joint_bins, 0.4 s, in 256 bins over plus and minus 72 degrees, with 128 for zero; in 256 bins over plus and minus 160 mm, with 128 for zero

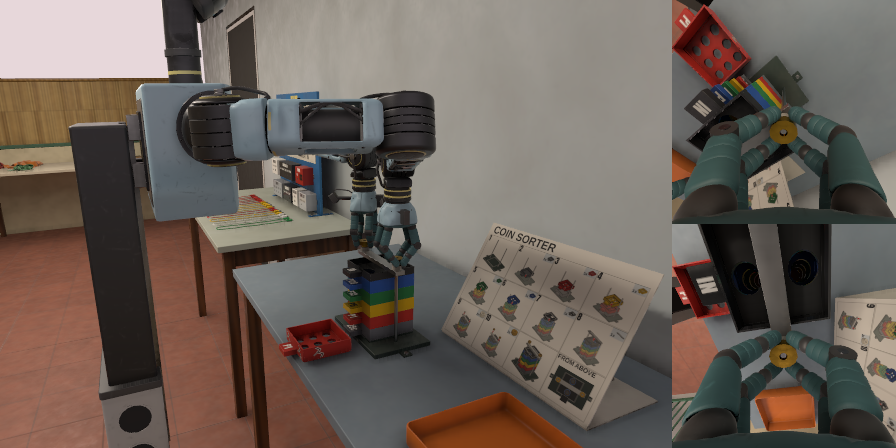R joints 92 27 -108 94 -90 73 -105, 470 -82 218, 0 0 -100, 99 -15 0, 4, tips 19 -10 130, 19 10 130, -19 8 130, -19 -9 130. L joints 81 29 -94 94 -99 82 118, 470 78 218, 0 0 -100, 62 78 0, 7, tips 19 12 131, 19 -11 130, -19 -12 130, -19 12 130. Torso joints 881. Base. Camera -63 -978 567, 38 89 -25, 92 -40 -2

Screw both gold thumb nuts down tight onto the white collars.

128 128 128 128 128 128 215 0 128 140 121 128 111 117 128 111 116 128 146 117 130 128 125 129 129 126 42 0 128 107 115 128 157 105 128 157 106 128 98 106 129 128 128 128
